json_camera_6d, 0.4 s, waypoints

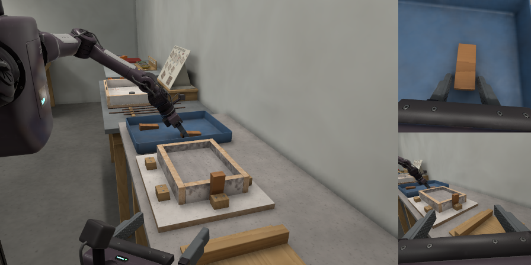R -48 152 453, 43 -26 87, 90 7 -43, 110. L -68 2 1308, 50 71 49, 35 35 -87, 48. Base. Camera 490, 2 -93 -37
{"right": {"position": [-0.048, 0.152, 0.453], "rotation": [-0.045, -0.964, -0.263, 0.901, 0.075, -0.427], "gripper": 0.110}, "left": {"position": [-0.068, 0.002, 1.308], "rotation": [0.791, -0.607, 0.078, 0.354, 0.350, -0.867], "gripper": 0.048}, "base": [0.000, 0.000, 0.000]}

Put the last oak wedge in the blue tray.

{"right": {"position": [-0.049, 0.152, 0.453], "rotation": [-0.045, -0.964, -0.263, 0.901, 0.074, -0.427], "gripper": 0.110}, "left": {"position": [-0.065, -0.050, 1.284], "rotation": [0.793, -0.604, 0.072, 0.346, 0.350, -0.871], "gripper": 0.048}, "base": [0.000, 0.000, 0.000]}
